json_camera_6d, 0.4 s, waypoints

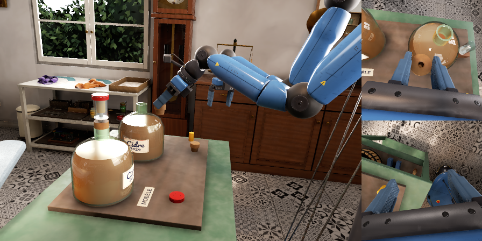R 188 -83 1324, -12 93 34, 92 -2 39, 94. L -72 -63 948, -69 62 37, 23 -29 93, 38. Base. Camera 483, 5 -95 -31
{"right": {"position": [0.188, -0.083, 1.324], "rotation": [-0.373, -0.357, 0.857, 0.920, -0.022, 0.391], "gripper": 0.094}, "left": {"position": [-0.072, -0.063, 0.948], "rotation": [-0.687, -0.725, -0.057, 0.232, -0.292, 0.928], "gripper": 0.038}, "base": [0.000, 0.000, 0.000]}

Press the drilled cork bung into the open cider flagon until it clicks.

{"right": {"position": [0.187, -0.083, 1.323], "rotation": [-0.373, -0.357, 0.857, 0.920, -0.021, 0.392], "gripper": 0.094}, "left": {"position": [-0.086, -0.112, 0.982], "rotation": [-0.678, -0.735, -0.024, 0.278, -0.286, 0.917], "gripper": 0.029}, "base": [0.000, 0.000, 0.000]}
